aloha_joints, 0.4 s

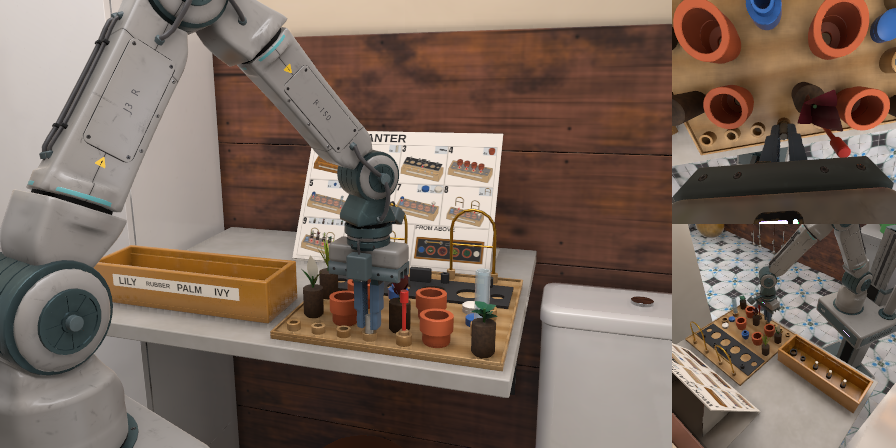R joints -5 27 -18 114 12 41 -36, 507 -74 40, 0 0 -100, 27 -96 0, 11. Torso joints 492. Camera -190 -641 427, 72 65 -25, 67 -75 -2
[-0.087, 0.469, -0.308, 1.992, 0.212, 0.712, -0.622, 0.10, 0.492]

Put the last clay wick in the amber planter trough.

[-0.136, 0.357, -0.334, 1.949, 0.152, 0.860, -0.548, 0.00, 0.492]
